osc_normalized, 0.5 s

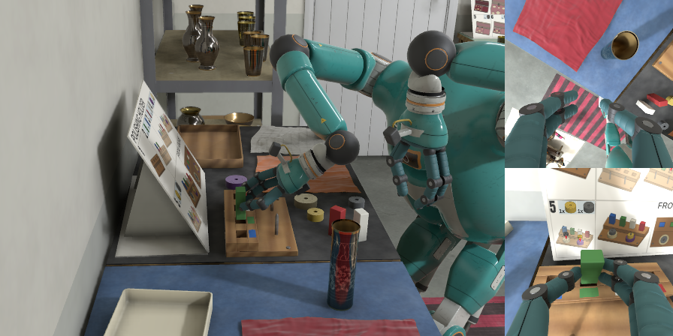R 613 -51 81, 68 -48 -55, -53 -84 9, 23, tips 0 -17 145, 12 23 146, -12 21 147. L 518 320 225, 0 0 -100, 0 -100 0, 31, tips 0 25 145, 12 -24 147, -12 -24 147. Base. Camera 1267 964 661, -51 -77 -38, -84 55 1

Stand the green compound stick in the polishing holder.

[0.001, -0.001, -0.098, 0.000, 0.000, 0.000, 0.88, 0.000, 0.000, 0.000, 0.000, 0.000, 0.000, 0.000, 0.000, 0.000, 0.000, 0.000, 0.000, 0.000, 0.000, 0.000, 0.50, 0.000, 0.000, 0.000, 0.000, 0.000, 0.000, 0.000, 0.000, 0.000, 0.000, 0.000, 0.000]
